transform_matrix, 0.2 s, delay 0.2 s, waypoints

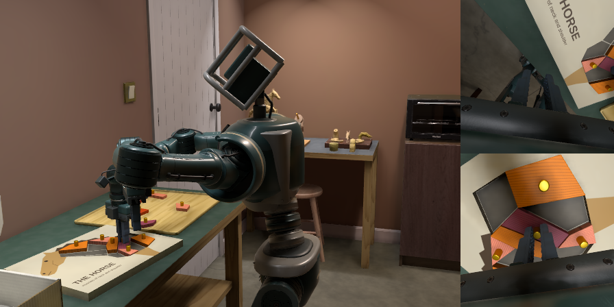R 453 89 41, 0 -1 -100, -93 37 0, 12. L 302 265 162, -1 -1 -100, 61 -79 0, 22. Base. Camera -378 1424 616, 32 -93 -20, -94 -33 -2
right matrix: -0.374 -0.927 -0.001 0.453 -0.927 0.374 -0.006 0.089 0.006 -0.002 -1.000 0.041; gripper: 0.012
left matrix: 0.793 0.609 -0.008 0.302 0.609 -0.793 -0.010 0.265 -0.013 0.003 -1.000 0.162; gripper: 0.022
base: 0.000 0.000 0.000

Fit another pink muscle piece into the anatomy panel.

right matrix: -0.375 -0.927 -0.012 0.453 -0.927 0.375 -0.015 0.089 0.018 0.005 -1.000 0.040; gripper: 0.022
left matrix: 0.785 0.619 -0.003 0.302 0.619 -0.785 -0.005 0.265 -0.006 0.002 -1.000 0.162
base: 0.000 0.000 0.001
